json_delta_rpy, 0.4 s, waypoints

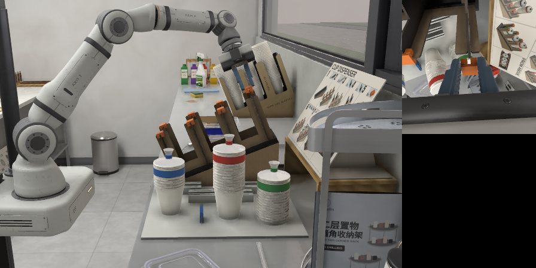R 684 219 346, 34 -39 -85, 93 3 36, 23. Camera 602 -1214 573, -5 96 -26, 100 5 -1

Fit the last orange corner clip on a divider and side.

{"arm": {"position": {"x": 6.0, "y": 0.3, "z": -12.0}, "rotation": {"roll": -0.5, "pitch": 0.0, "yaw": 0.3}, "grip": 0.00}}
